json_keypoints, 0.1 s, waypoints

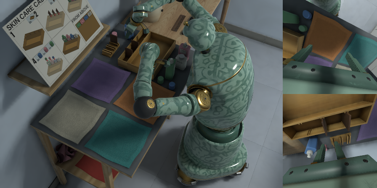R 634 -188 126, 36 -6 -93, 17 99 0, 30. L 406 162 187, 0 0 -100, 0 100 0, 110. Base. Camera 120 1198 1481, 18 -58 -79, -95 -31 1
{"right": {"points": [590.3, -180.7, 237.3, 629.3, -212.6, 125.5, 637.8, -163.0, 125.6]}, "left": {"points": [406.5, 162.3, 307.0, 406.2, 227.3, 187.0, 406.4, 97.3, 186.9]}, "base": [0.0, 0.0, 0.000]}

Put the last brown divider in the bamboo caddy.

{"right": {"points": [667.4, -183.7, 234.5, 706.9, -214.9, 122.7, 715.8, -165.4, 123.4]}, "left": {"points": [406.2, 162.3, 307.4, 406.0, 227.3, 187.4, 406.1, 97.3, 187.4]}, "base": [-0.1, -0.3, 0.000]}
